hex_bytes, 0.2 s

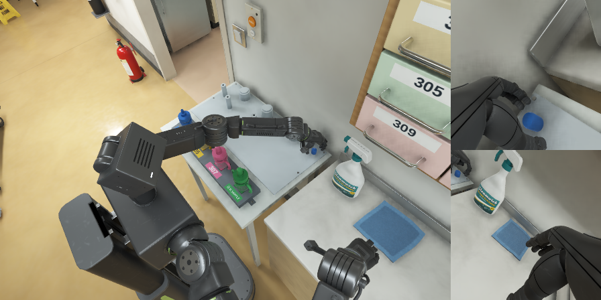R 205 768 186, 0 100 0, 80 0 60, 81, tips 13 -10 103, 18 89 104, 3 90 105, -11 90 102, -24 88 86. L 232 989 676, 0 100 0, -96 0 -28, 50, tips 13 -8 104, 20 -70 105, 5 -70 105, -8 -34 55, -18 -33 50. Base. Camera 1009, -12 80 58, 99 15 0

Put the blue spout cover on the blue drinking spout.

800800800800800800000800800800800800800800800800800800800800800800802803814800800800624800800800800800800800800800800800800800800800800800800
